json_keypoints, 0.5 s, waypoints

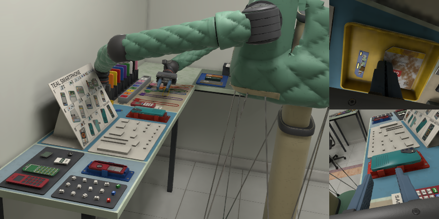R 544 -303 119, 0 94 -33, 100 1 0, 40. L 845 -179 21, 1 0 -100, 11 -99 0, 2. Base. Camera 93 1714 723, 20 -92 -33, -97 -23 7
{"right": {"points": [544.8, -416.1, 158.7, 514.2, -303.2, 118.6, 574.2, -302.8, 118.8]}, "left": {"points": [843.5, -178.6, 140.7, 846.1, -189.8, 20.7, 843.8, -168.1, 20.6]}, "base": [0.0, 0.0, 0.000]}

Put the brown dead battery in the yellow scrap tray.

{"right": {"points": [545.9, -415.7, 159.5, 514.6, -303.2, 118.6, 574.6, -302.5, 118.5]}, "left": {"points": [844.2, -178.8, 146.0, 847.1, -197.1, 26.1, 843.3, -161.5, 25.9]}, "base": [0.0, -0.1, -0.001]}
